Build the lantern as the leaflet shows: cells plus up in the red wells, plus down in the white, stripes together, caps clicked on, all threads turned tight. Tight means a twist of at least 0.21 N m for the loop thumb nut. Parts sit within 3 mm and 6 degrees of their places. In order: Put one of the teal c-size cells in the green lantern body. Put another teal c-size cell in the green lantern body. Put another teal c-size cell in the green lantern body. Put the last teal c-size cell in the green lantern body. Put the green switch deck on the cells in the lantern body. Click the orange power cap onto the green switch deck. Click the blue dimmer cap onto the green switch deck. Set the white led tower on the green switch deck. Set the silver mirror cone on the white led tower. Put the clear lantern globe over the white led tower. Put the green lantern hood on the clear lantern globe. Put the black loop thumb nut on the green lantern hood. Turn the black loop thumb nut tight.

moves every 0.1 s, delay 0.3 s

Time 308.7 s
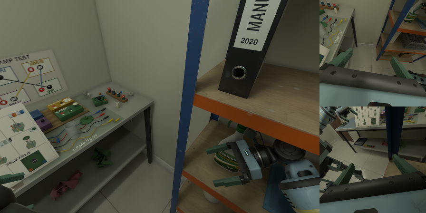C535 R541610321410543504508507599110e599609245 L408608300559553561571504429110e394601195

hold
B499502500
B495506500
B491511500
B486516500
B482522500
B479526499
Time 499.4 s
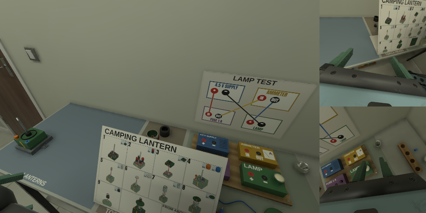C535 R633596318533581549582501443038e638567220 L408608300559553561571504429110e394600195

R543533478500510500500
R542533479500510500500
R543533478499511500500
R542533478499511500500
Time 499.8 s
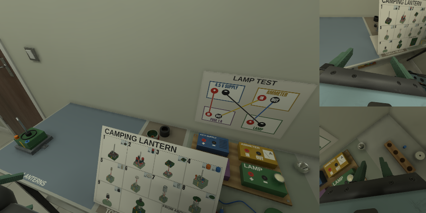C535 R652611309540581542572501430038e640568209 L408608300559553561571504429110e394600195

R542533478500510499500e500502496
R540532479500510499500
R537528480500509500500
R528522485500507500500
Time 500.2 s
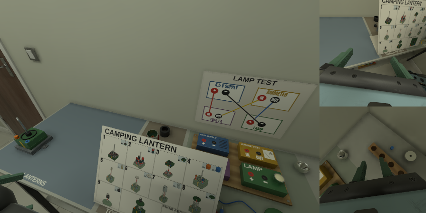C535 R671626300546582534559501419038e639569204 L408608300559553561571504429110e394600195

R519514491500505500500
R508507496
hold
hold
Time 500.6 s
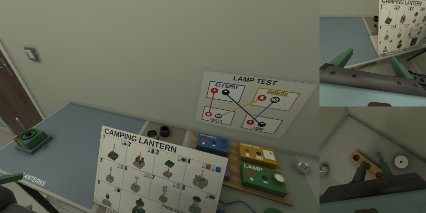C535 R687638291550582528548500412038e639571204 L408607300559553561571504429110e394600194

R500500500
R502501500
R507508501
R513515503
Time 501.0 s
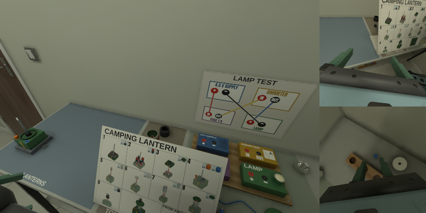C535 R689640290551582527546500411038e639572205 L408607300559553561571504429110e394600194

R517521504499500499500
R517522503
R512519502
R507514502
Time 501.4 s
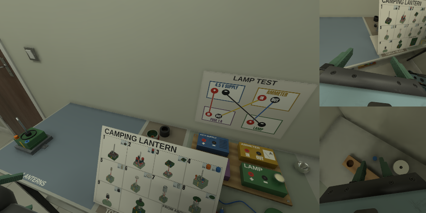C535 R693644291551582527546500411038e638574207 L408607300559553561571504429110e394600194

R502508501
hold
R500500500
R500500500500500500469
